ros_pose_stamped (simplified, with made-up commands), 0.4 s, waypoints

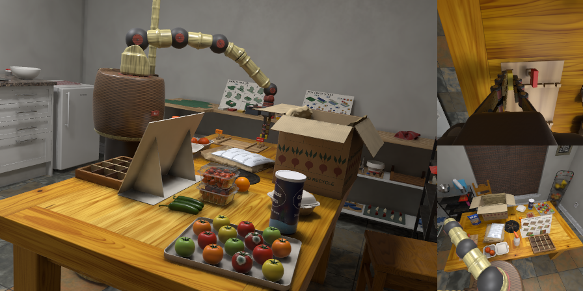R 590 576 861, 0 -1 -100, 15 -99 1, 11. Base. Camera 1622 -1582 1302, -52 83 -22, 83 55 11
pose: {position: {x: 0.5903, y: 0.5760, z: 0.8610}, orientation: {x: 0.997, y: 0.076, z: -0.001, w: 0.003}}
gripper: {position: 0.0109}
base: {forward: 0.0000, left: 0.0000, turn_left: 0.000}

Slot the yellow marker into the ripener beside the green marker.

pose: {position: {x: 0.5896, y: 0.5603, z: 0.9428}, orientation: {x: 0.998, y: 0.067, z: 0.001, w: 0.002}}
gripper: {position: 0.0000}
base: {forward: 0.0000, left: 0.0002, turn_left: 0.000}
